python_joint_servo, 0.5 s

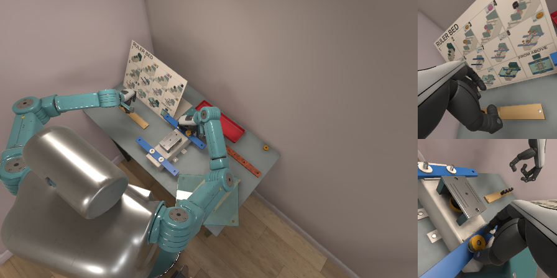R joints 54 20 -38 77 71 -84 -53, 527 -102 101, 0 0 -100, 7 100 0, 23, tips 11 18 124, 16 69 125, 6 43 74. L joints 75 43 -77 109 40 -81 72, 542 185 151, 0 0 -100, -99 -11 0, 21, tips 17 -22 106, 17 -72 107, 6 -43 74. Torso joints 319. Base. Camera 19 -303 1120, 44 7 -90, 30 -95 7
right.servo_j([0.940, 0.353, -0.661, 1.349, 1.245, -1.473, -0.921])
right.gripper.move(0.023)
right.move_thumb(0.011, 0.018, 0.124)
right.move_index(0.016, 0.069, 0.125)
right.move_middle(0.006, 0.043, 0.074)
left.servo_j([1.313, 0.751, -1.338, 1.900, 0.696, -1.411, 1.254])
left.gripper.move(0.021)
left.move_thumb(0.017, -0.022, 0.106)
left.move_index(0.017, -0.072, 0.107)
left.move_middle(0.006, -0.043, 0.074)
torso.move(0.319)
base.move(0.000, 0.000, 0.000)

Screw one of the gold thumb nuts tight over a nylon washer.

right.servo_j([0.895, 0.423, -0.632, 1.420, 1.280, -1.489, -0.929])
right.gripper.move(0.016)
right.move_thumb(0.016, 0.025, 0.124)
right.move_index(0.015, 0.069, 0.125)
left.servo_j([1.313, 0.752, -1.338, 1.900, 0.696, -1.410, 1.254])
left.move_index(0.016, -0.073, 0.107)
left.move_middle(0.006, -0.043, 0.073)
